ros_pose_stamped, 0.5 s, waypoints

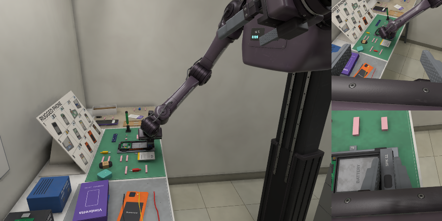R 416 -399 48, -18 -73 -66, -97 24 0, 20. L 353 173 556, 15 -88 -45, -99 -11 -13, 110. Base. Camera 673 565 562, -32 -89 -34, -94 34 0
right_pose: {position: {x: 0.4155, y: -0.3987, z: 0.0484}, orientation: {x: 0.564, y: -0.717, z: 0.253, w: 0.324}}
right_gripper: {position: 0.0202}
left_pose: {position: {x: 0.3528, y: 0.1734, z: 0.5559}, orientation: {x: 0.611, y: -0.593, z: 0.425, w: 0.308}}
left_gripper: {position: 0.1100}
base: {forward: 0.0000, left: 0.0000, turn_left: 0.000}

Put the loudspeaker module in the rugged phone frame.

right_pose: {position: {x: 0.4164, y: -0.4007, z: 0.0434}, orientation: {x: 0.563, y: -0.717, z: 0.252, w: 0.324}}
right_gripper: {position: 0.0187}
left_pose: {position: {x: 0.3528, y: 0.1735, z: 0.5559}, orientation: {x: 0.611, y: -0.594, z: 0.425, w: 0.307}}
